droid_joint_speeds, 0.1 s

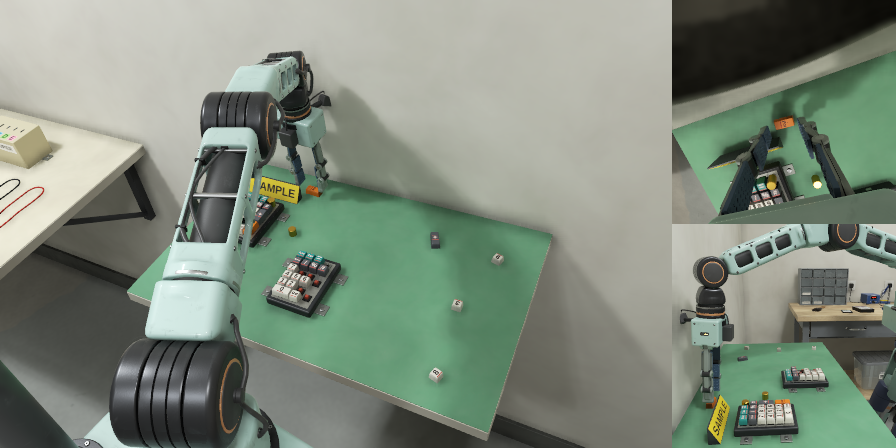R joints -28 71 3 41 -4 64 27, 652 332 47, 6 1 -100, 5 -100 -1, 48. Torso joints 430. Base. Camera -105 -338 847, 57 46 -69, 55 -83 -10

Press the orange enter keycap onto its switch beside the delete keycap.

[0.00, 0.04, 0.00, 0.06, 0.00, -0.10, 0.01, 0.65, 0.001, 0.000, 0.000, 0.00]
